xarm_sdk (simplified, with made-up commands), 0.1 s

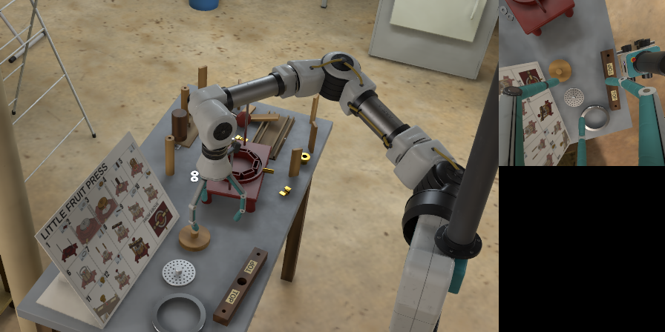R 553 -106 185, -1 0 -100, -69 72 0, 107, tips 0 -59 200, 52 30 200, -52 30 200. Base. Camera 103 976 1378, 24 -71 -66, -92 -38 7
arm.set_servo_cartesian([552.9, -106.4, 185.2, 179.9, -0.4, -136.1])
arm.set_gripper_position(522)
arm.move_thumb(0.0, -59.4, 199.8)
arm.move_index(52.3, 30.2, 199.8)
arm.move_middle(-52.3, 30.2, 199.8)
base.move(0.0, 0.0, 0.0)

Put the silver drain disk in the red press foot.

arm.set_servo_cartesian([586.6, -62.3, 126.8, 180.1, 0.2, -137.0])
arm.set_gripper_position(425)
arm.move_thumb(0.0, -47.9, 199.8)
arm.move_index(42.3, 24.2, 199.8)
arm.move_middle(-42.3, 24.2, 199.8)
base.move(0.0, -0.2, 0.0)
